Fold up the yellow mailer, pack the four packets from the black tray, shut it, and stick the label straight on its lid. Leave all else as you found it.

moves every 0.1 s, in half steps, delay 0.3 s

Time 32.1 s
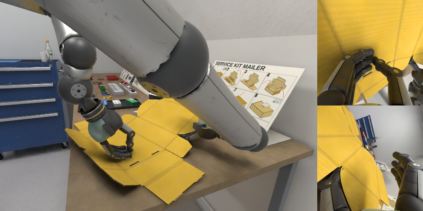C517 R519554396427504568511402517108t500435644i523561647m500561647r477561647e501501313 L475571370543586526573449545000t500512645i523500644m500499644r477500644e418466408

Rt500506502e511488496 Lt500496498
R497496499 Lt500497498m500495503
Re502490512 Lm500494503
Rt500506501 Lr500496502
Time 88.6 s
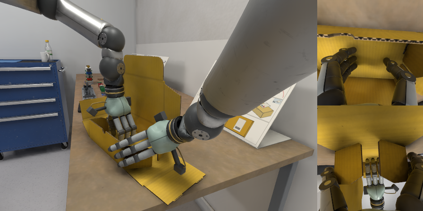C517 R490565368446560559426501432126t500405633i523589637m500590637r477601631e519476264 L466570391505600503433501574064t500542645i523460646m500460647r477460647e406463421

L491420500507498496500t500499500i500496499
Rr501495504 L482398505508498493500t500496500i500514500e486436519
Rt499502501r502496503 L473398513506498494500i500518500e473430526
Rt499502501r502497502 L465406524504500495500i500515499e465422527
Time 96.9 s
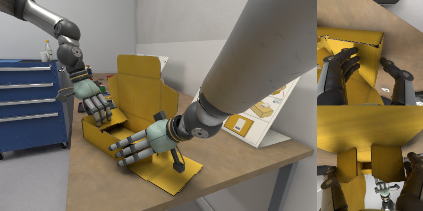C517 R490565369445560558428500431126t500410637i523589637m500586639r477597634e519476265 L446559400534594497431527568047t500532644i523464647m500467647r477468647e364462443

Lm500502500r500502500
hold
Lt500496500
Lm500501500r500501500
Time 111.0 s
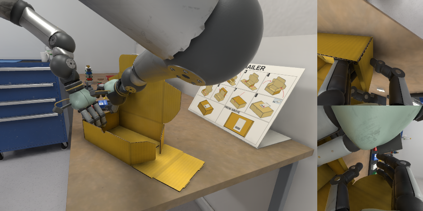C517 R448547420442549566467413536037t500469646i523524647m500524647r477525647e509494303 L442567403536593505430523568003t500507638i523485646m500486645r477487645e362467442

R498488497t500489497 Lt500503501i500497500m500497500r500497500
Rt500508501m500505500r500505500 Lt500511503i500492500m500491500r500490500
Rt500515502 Lt500520505i500486500m500488501r500484501
Rt500517502 Lt500521505i500482500m500487501r500484501
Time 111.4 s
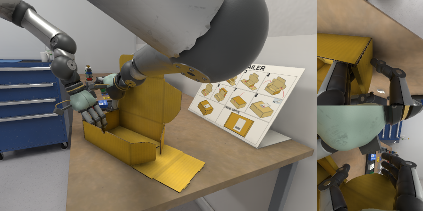C517 R447542421441547566469412535080t500439643i523537647m500537647r477537647e510493302 L442568402536593505430523568007t500509639i523484646m500485646r477486645e362468442

Rt500513501 Lt500519504m500487501r500487501
Li500493500
hold
Lt500505500i500500501
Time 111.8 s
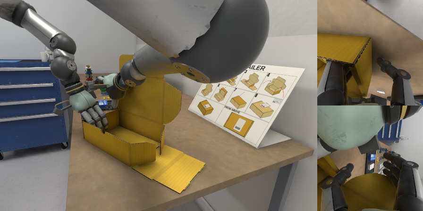C517 R447542421441547566469412535070t500452645i523540647m500540647r477540647e510493302 L442569402536593505430523568037t500527644i523469646m500472646r477470646e363468442

R506496490498498497500 Lt500505500
R529488458490494490500t500501500 Lt500509500i500497500m500496500r500496500
R555480426480488481500e541436468 Lt500512500i500495500m500494500r500495500
R570478408476486474500e545420466 Lt500513500m500495500r500495500
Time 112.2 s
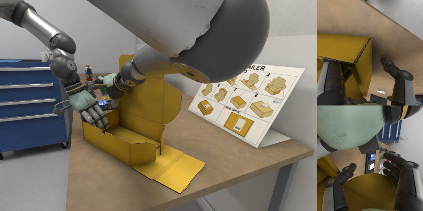C517 R447542421441547566469412535065t500457645i523540647m500540647r477540647e510493302 L442568402536593505430523568051t500534645i523465646m500465647r477465647e363468442

R574480406473488467500e537418472 L499496498t500512500
R578484410466492459500e528420489 L501478497499496507500t500510500
R582488413462494453500e522416506 L505458497499494514500t500506500
R585490414462496448500e513424520 L507446496498492517500t500498500
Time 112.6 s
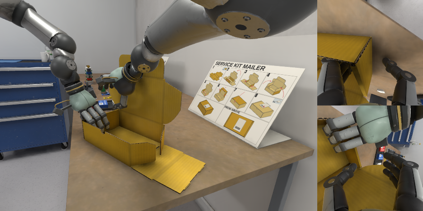C517 R459539405445564554453423544065t500457645i523540647m500540647r477540647e517482296 L442568402535593505430523568062t500541644i523461647m500460647r477461647e363468442

R586490413460496445500e508428530 L508442498499492519500t500495500
R585492414460494445500e503414542 L512438498501494522500t500494500
R582492417464488449500 L520436498500494525500
R573494429479472459500e500420509 L533444493500496525500e584442469
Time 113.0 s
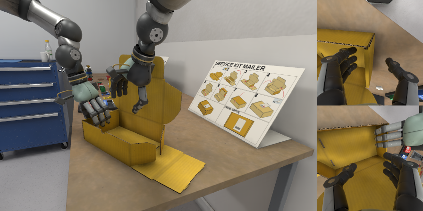C517 R477537386471590531430457558064t500458645i523540647m500540647r477540647e522465294 L443559402526596505425517564069t500547645i523460647m500460647r477460647e369462441

R557500443492452473500e504444482 L547458481501498522500e597434453
R547502458501442486500e506478458 L558480465502500515500e598444445
R534508467507440496500e509504442 L563510458e579480449
R528506477509438500500 L552540466
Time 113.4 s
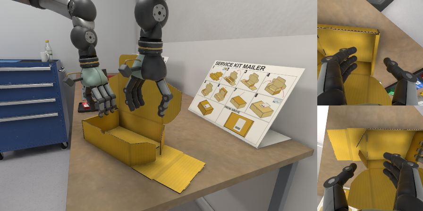C517 R494536369499599511413494550064t500458645i523540647m500540647r477540647e523449298 L448547401509599506421504561065t500543645i523460647m500460647r477460647e384451437

R525506479509438500500 L530566476
R524504482510438501500 L513578490499500498500
R523506480510438501500 L503580496
R527506478510436501500 L499570498
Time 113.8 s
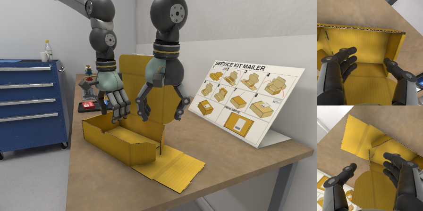C517 R502537362496599516400496506064t500458645i523540647m500540647r477540647e524447286 L461552392504600506421499561064t500542645i523460647m500460647r477460647e402446426

R528506475510436501500 L499554498
R527506478512438500500e496496477 L499542498
R525514479511440499500 L496532497
R528538480509446500500 L492530502
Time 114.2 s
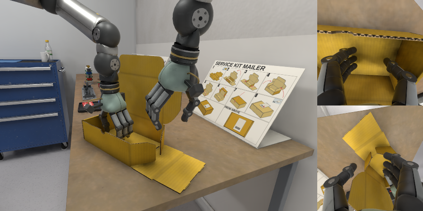C517 R508539358487597519409496459064t500458645i523540647m500540647r477540647e524448275 L462568392504600506421500561064t500542645i523460647m500460647r477460647e406458423

R525570484505458502500 Li500497502
R515588494503476501500 Lt500500501
R497588506 Li500496503m500498501
R477570520 Lt500499502
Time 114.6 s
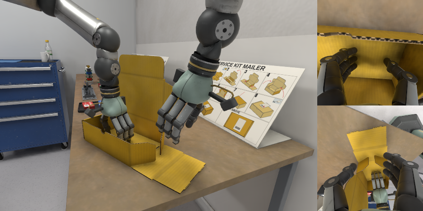C517 R514545353478596519433500425064t500458645i523540647m500540647r477540647e524449271 L463570391505600505421501561064t500542644i523462645m500461646r477460647e406460423

R467550523 Li500495503m500497501
R478522517 Li500494503
R492506507 Li500494503m500497501
Lm500497501
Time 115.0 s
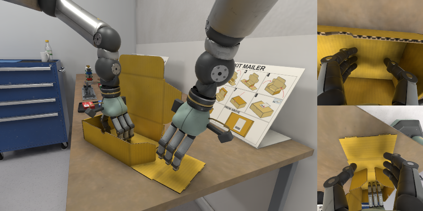C517 R512563355477596518439500421064t500458645i523540647m500540647r477540647e524456277 L463570391504600504421501561064t500542644i523462645m500461646r477460647e406460423

Li500494503
R498498501 Li500493503
Lm500496500
R497498504 Li500492503
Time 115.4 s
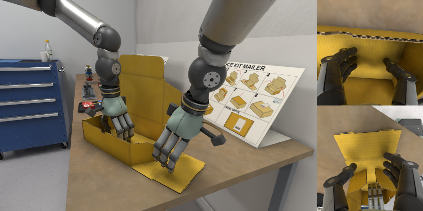C517 R511564356477596518438500421064t500458645i523540647m500540647r477540647e524458279 L463570391504600504421501561063t500542645i523461646m500461647r477460647e406460422

R500498504 L493532499
hold
Li500491503m500501500
Lm500502500
R498500501 Li500490503
